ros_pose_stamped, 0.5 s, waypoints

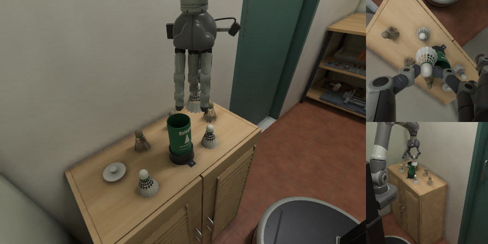R 604 117 259, 1 -1 -100, -40 92 -1, 20, tips 0 -24 176, 30 100 175, 0 19 178, -30 100 175. Camera 375 523 515, 43 -63 -65, -85 -53 -6
pose: {position: {x: 0.6035, y: 0.1170, z: 0.2591}, orientation: {x: -0.206, y: 0.979, z: -0.004, w: 0.002}}
gripper: {position: 0.0198}
thumb: {thumb_x: 0.0000, thumb_y: -0.0238, thumb_z: 0.1756}
index: {index_x: 0.0303, index_y: 0.0996, index_z: 0.1749}
middle: {middle_x: 0.0000, middle_y: 0.0193, middle_z: 0.1777}
ring: {ring_x: -0.0303, ring_y: 0.0996, ring_z: 0.1749}

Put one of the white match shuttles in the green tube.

pose: {position: {x: 0.6288, y: 0.1806, z: 0.2544}, orientation: {x: -0.214, y: 0.977, z: -0.001, w: 0.001}}
gripper: {position: 0.0053}
thumb: {thumb_x: 0.0000, thumb_y: -0.0141, thumb_z: 0.1726}
index: {index_x: 0.0303, index_y: 0.0994, index_z: 0.1750}
middle: {middle_x: 0.0000, middle_y: 0.0055, middle_z: 0.1727}
ring: {ring_x: -0.0303, ring_y: 0.0994, ring_z: 0.1750}
